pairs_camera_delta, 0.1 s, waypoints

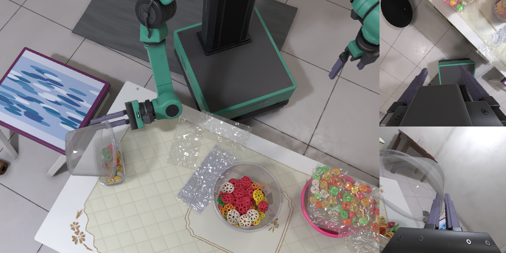R -278 -6 1165, -96 25 -14, -22 -95 -22, 10. L 445 -160 1116, -1 36 93, -94 32 -14, 80. Camera 1282, 1 -37 -93

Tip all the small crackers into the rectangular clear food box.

R: position x=+10 y=-2 z=+2 rotation rx=-1.0 ry=-3.7 rz=+1.4 grip=-2 | L: position x=+0 y=-1 z=+0 rotation rx=-0.1 ry=+0.0 rz=+0.0
